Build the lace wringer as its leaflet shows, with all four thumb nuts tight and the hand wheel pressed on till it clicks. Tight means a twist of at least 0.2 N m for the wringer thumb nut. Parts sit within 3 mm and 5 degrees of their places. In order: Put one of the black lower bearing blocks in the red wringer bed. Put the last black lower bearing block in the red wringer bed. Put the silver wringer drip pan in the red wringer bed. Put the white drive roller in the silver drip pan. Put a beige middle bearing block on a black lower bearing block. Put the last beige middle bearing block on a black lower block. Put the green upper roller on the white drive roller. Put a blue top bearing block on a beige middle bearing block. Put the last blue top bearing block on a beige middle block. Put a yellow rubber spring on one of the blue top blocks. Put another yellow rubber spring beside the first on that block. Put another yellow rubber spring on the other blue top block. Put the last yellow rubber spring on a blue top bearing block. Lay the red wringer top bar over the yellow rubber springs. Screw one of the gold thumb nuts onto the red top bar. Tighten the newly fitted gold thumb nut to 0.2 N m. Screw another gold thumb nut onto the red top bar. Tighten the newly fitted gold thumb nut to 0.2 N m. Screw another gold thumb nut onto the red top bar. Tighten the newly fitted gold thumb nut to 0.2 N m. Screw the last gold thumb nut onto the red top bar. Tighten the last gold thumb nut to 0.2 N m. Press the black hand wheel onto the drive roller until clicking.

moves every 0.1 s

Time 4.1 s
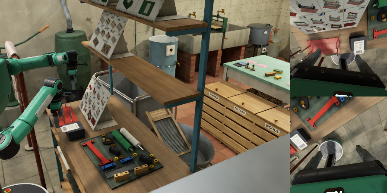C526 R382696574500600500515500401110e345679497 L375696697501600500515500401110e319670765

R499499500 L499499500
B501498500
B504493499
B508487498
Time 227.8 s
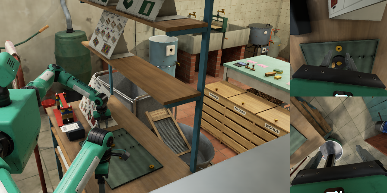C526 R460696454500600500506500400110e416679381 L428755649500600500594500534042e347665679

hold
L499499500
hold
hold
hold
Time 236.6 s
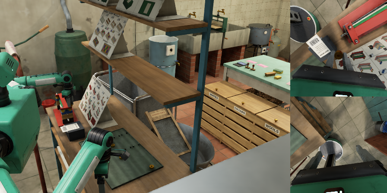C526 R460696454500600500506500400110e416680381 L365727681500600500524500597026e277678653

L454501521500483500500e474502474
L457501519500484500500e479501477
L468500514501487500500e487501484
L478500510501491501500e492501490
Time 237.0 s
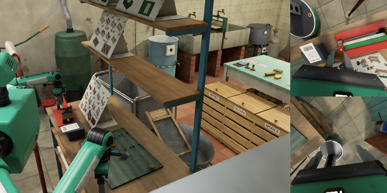C526 R459695454500600500506500400110e416680381 L349727688501600500502500600026e267679642

L489500505
L496500501500499500500
hold
hold
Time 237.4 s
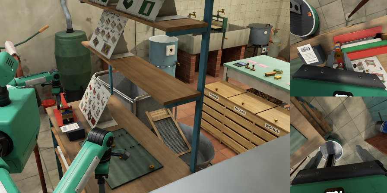C526 R460696454500600500506500400110e416679381 L345728690500600500496500600026e267679641

hold
L501500499
L503501499
L504502499
L504502499
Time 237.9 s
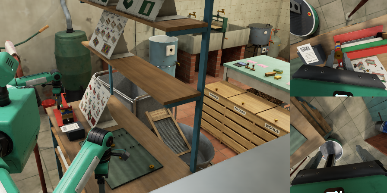C526 R460696454500600500506500400110e416679381 L346729690500600500496500600026e267679642

L504502499
L504502499
L504502499
L502503500
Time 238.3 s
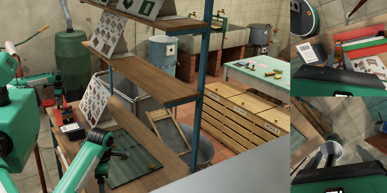C526 R460696454500600500506500400110e416679381 L348730690500600500496500600026e268679643

L500504500
L499504499
L499504499
L499505499
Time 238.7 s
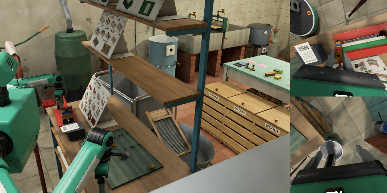C526 R460696454500600500506500400110e416679381 L349732690500600500496500600026e269680643

L499505499
L499504499
L499504499
L499499499
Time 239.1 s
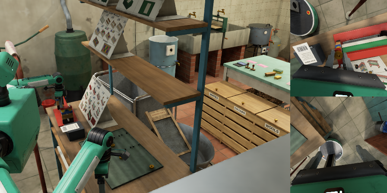C526 R460695454500600500506500400110e416679381 L349734691500600500496500600026e269680643

hold
hold
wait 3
L499500499500522500500
L499500499500544500500e499492501
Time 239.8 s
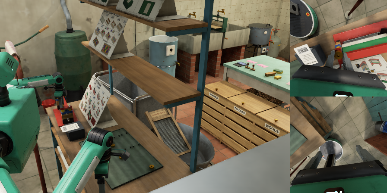C526 R460696454500600500506500400110e416679381 L349734691500600500510500599026e269679643

L498501498500550500500
L498501498500551500500e501492502
L498501498499551500500
L499501498499551500500e500492502
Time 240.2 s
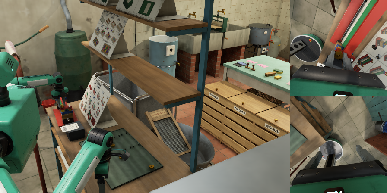C526 R460696454500600500506500400110e416679381 L349734691500600500577499563026e268675644

L498501498500551500500
L498501498500552500500e500492501
L498501498499551500500e500495501
L498501498499551500500
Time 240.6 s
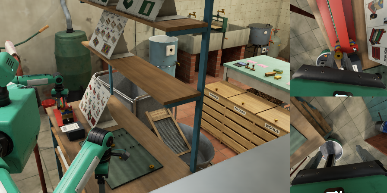C526 R460696454500600500506500400110e416680381 L349734691501600500599499490026e268672644

L498501498500551501500e501493502
L498501498500552500500
L498501498499552500500e500495501
L498501498500551501500
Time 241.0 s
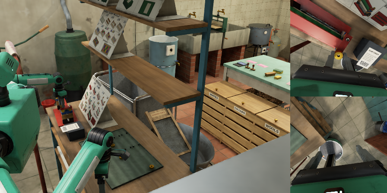C526 R460696454500600500506500400110e416680381 L349734691501600500562500422026e268668645

L498501498500551501500e500495501
L498501498499551500500
L498501498499551500500e502496502
L498501498500551501500
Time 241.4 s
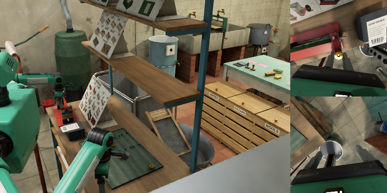C526 R460696454500600500506500400110e416679381 L349734691501600500489500401026e268666645

L498501498500551500500e501496501
L498501498500551500500
L498501498500552500500e502494502
L498501498500551500500e501497501
